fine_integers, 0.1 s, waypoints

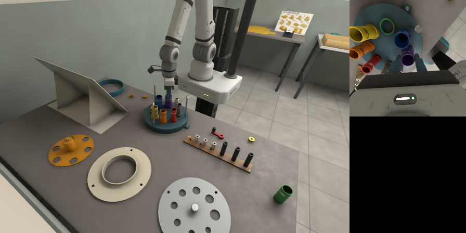R 388 -4 94, -1 1 -100, -76 -64 0, 37. Base. Camera 989 458 578, -64 -44 -63, -60 80 5
38825,-390,9428,-28462,13223,138,3704,0,0,0

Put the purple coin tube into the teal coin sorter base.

38857,-354,9411,-28507,13242,-7,4244,-8,0,0
